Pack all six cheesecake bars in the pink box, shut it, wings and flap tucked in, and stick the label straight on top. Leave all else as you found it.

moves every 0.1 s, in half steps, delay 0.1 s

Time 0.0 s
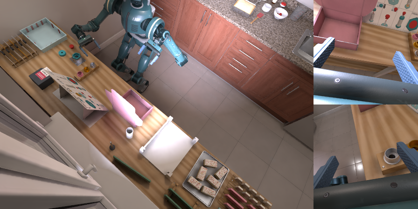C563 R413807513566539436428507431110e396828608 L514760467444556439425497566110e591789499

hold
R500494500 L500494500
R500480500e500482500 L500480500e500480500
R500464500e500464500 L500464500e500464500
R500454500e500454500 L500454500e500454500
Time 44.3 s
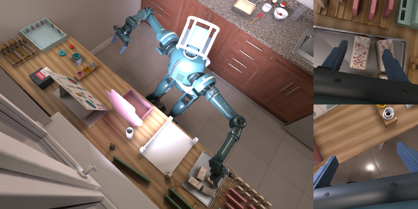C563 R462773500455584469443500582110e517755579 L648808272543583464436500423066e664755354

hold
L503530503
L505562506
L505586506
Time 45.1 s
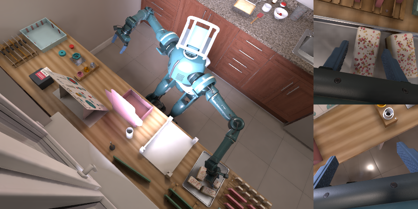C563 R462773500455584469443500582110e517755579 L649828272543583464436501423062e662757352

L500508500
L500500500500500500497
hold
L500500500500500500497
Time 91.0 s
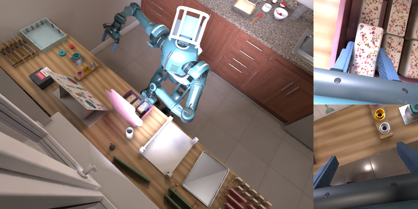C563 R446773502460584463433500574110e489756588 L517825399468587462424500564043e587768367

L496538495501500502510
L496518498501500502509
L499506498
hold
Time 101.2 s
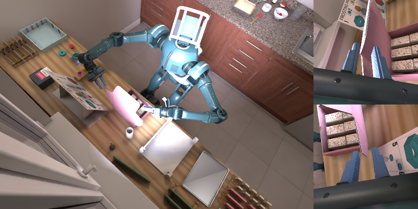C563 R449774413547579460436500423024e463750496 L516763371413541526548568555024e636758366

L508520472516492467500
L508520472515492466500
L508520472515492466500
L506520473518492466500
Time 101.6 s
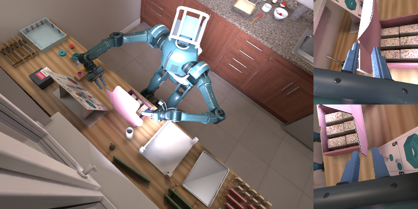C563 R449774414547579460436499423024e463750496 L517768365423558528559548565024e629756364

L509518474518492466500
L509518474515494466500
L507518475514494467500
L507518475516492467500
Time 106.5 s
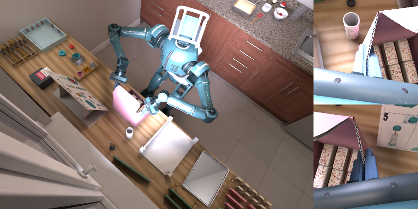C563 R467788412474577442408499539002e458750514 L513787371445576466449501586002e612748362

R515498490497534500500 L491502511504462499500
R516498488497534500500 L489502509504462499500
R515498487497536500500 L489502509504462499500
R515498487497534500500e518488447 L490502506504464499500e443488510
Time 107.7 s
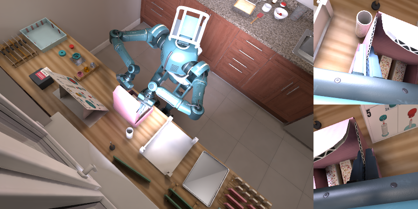C563 R471788410454577457432501574005e462748500 L510787374463576446417500556004e595746364

R490498506500462503500 L508500493502538499500
R488498505501462502500 L506500492500538497500
R487500503501462502500 L505500490499538498500
R487500503501462502500 L506500489500538500500
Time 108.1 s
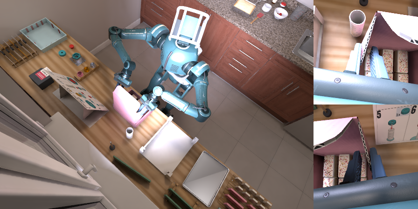C563 R469787411468577445413499550017e459750511 L512787372450577460438501578017e608748362

R488502505501462502500 L508500491500538500500
R488498508501462502500 L511496491499538498500e549500502
R489482521500464500500 L520482493499538498500
R486462533500464500483 L533462495500536500483
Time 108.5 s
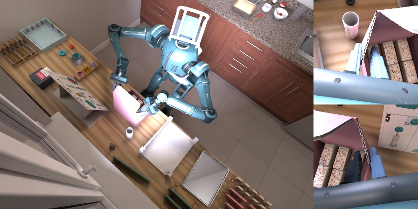C563 R467787413483577439403498524017e457751520 L514787370442577475462502592017e619749363

R486450542501462502500 L542450493500538500500
R482452537503462500500 L540452489499538498500
R473476515504464499500 L520474477500538497500
R461498495504464499500 L500494463500536497500
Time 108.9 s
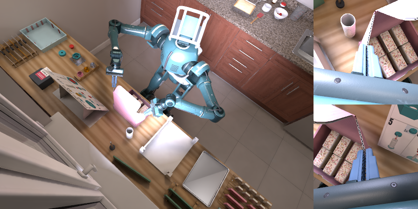C563 R464778420502577437400499496003e457750527 L521778368438578492489502599002e629749364

R454514484506466500500 L490510455503534497500
R459518483506470500500 L489514457502530499500
R477530480503484500500 L482526473500518500500
R495548476503496500500 L474542491500504500500
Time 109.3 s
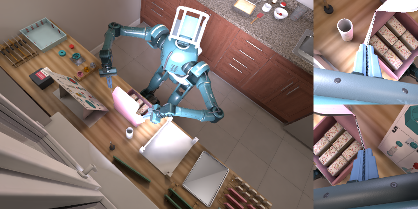C563 R459779416518578440404500472002e457753521 L519779362439579508513500599002e626750363

R506564471 L467558505
R512576465e502518469 L461572510
R515574468e502514475 L465570512
hold
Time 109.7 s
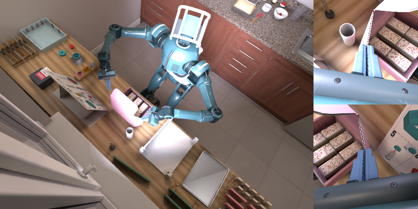C563 R457783412516577438404499473003e457754518 L515783360436577506511502599003e623752363

R521546487
hold
hold
hold
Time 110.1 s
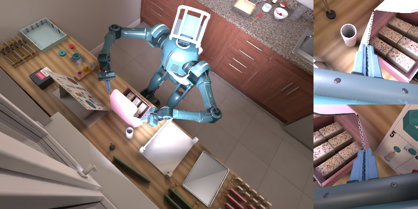C563 R457783412516577438404498473002e457754518 L515783360436577506511502599002e623752363

R516538488507494499500 L483538517
R515532490 L486532515503506495500
R511526491506496498500 L488526511502504496500
R509522492504496499500 L489522509
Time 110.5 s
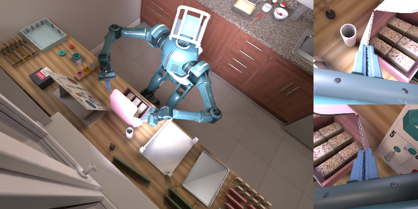C563 R457783412516577438404498473002e457754519 L515783360436577506511502599002e623752363

L489520509
hold
R509522492
hold
L491520508
R508518493 L491518508500504497500
R506516495503498500500 L492516507
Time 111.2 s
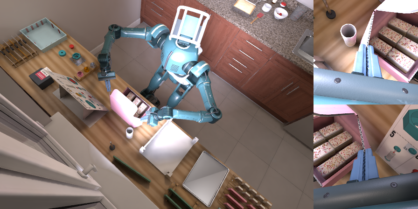C563 R457783412516577438404498473002e457754519 L515783360436577506511502599002e624752363

R507514496 L495514507500502497500
R509512498501498502500 L498512510
R510512502 L501512513498502501500
R512514505497498503500 L502514514497502503500
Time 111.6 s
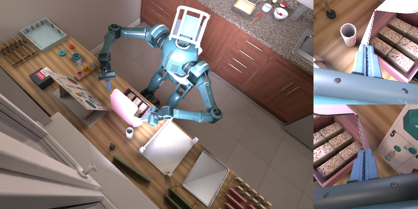C563 R457783413515577438404498473002e457754520 L516783360436577505511503599002e624752363

R514516507495498504500 L503514516497502503500
R517516507495498504500 L506514519495502504500
R518516508495498504500 L507516520494502502500
R518516508495498504500 L507516520495502504500
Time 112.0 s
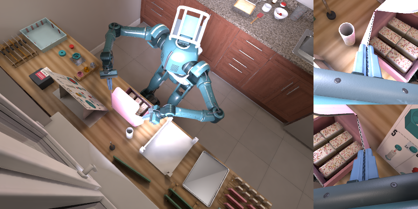C563 R459782415513575435404494473002e457754524 L518782363433575502511507599002e628752364

R518518508495500504500 L506516519495504504500e515496505
R518518508495500504500 L506518519495504504500e512496505
R518518508495498504500 L506518519494502502500e514502504
R518518508495498504500 L506518519494502502500
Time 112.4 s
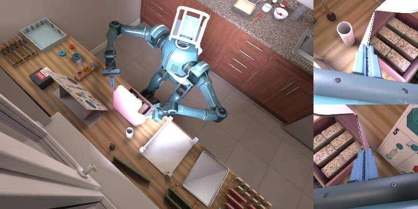C563 R462783419510572432404489474002e457755530 L521782366430572499511512599002e633752365

R517520507495498504500 L505520517497502503500
R515520505495498504500 L503520516497502503500
R514518504497498503500 L502518514497502503500
R513518502497498503500 L501518513497502503500
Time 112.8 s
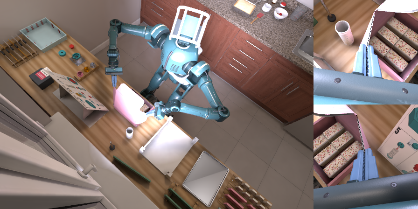C563 R465783422507569428405484475002e458756536 L524783370428569496510517598002e638753367

R511514504498498501500 L502514511
R510510502500498500500 L502512509499500498500
R504506499 L500508503500500497500
R500504497503500497500 L497504500505500496500
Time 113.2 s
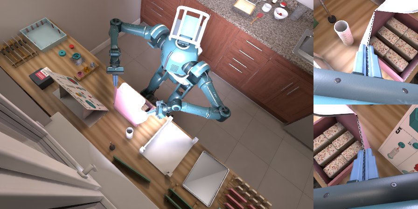C563 R467784424506568427405482475002e458757538 L525783371426567494510519598002e640753367

R500502497
hold
hold
R500502494503504497500 L496502498505494496500
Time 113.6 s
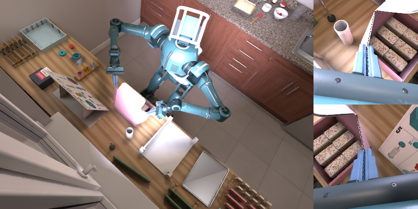C563 R466783424507568427405483475002e458756537 L525783371427568495510517598002e639753367

R499500490505510493500 L492500497510488494500
R498498489506514492500 L488498495512486492500
R498498489506514492500 L488496495512486492500
R499498490506514492500 L488496495512484492500
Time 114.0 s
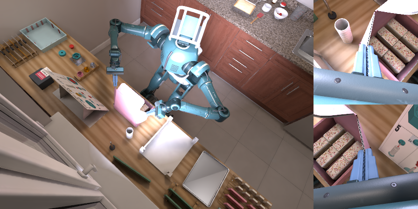C563 R466783422504570429403487482002e458755535 L523782371429570494504512599002e637752366

R499498490506514492500 L486496496512482492500
R501498489506514492500 L485496495511482491500
R499498487506514492500 L486496496511482491500
R499498487506514492500 L488496495511484491500
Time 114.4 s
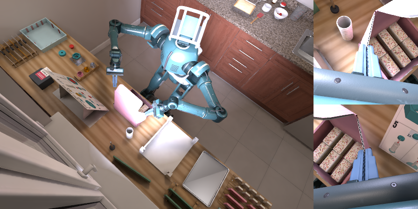C563 R465782420500574433400495494002e457753529 L521781369434574491491504599002e630750364

R499498487506514492500 L488496495511484491500
R499498487508514493500e500486479 L488496495511484491500
R501498489506514495500e501484477 L488498495511484491500
R501500489506514495500e501488477 L488498495511484491500
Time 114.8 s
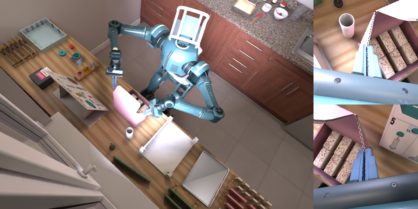C563 R465781418497578438400501505002e457750524 L518780368439579489479498598002e624748363

R501500489506512495500e501492477 L488498495509484492500
R499500487508512493500e503488473 L488498495508486491500
R499500487508512493500 L490498495506490492500
R499500487507510496500 L497502500503498497500
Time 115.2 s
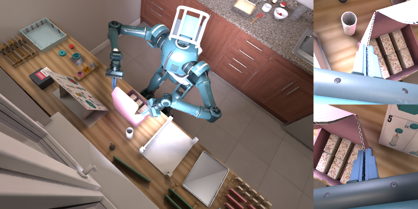C563 R465780416495581442401504514002e458748521 L516780368444582487470495595002e620747363

R501500489506508498500 L505504503498506504500
R502502496502502499500 L510506505495512507500
R502502506497494503500 L511506506494514508500
R502502511495488504500 L509506508494516508500
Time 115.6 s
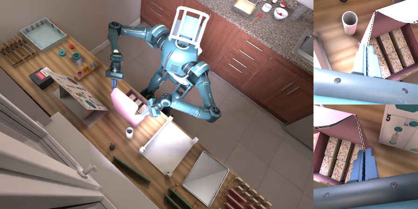C563 R465780414493583444402505519002e458747518 L517780368444582487472495596002e621748363

R502502511495486504500 L509506508492516507500e530504503
R504502510494488505500 L509506508492514509500
R504502510494488505500 L509506508492514509500
R504502510494486505500 L509504508494514508500
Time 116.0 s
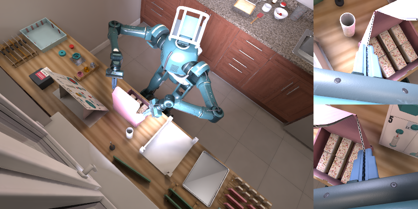C563 R465781417495579439400501509002e457749524 L519781369438578489482500598002e627749364

R502502509494486505500 L508504506495512507500
R504502510493488504500 L505502506497508505500
R504500510494490502524 L501502504500504503524
R502500506496494501500 L498500501
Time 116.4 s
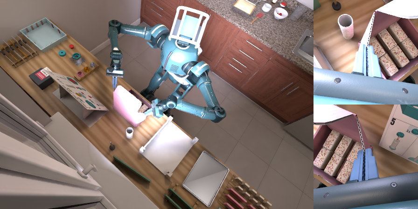C563 R465782419498576435400498501002e457751527 L521781370435575490489503599002e630750364

hold
L500500497500500500500
hold
L500500500
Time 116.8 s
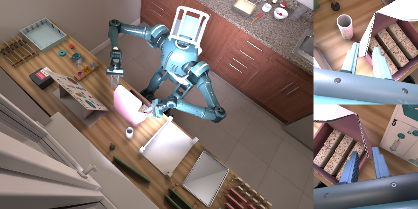C563 R466782419499575434400497498026e457752529 L521781370434575491489503599026e630750364

hold
hold
R500484516 L515482502
R498468528500498500500 L531466502500502500500
R494466527501494502500 L529466496499508498500
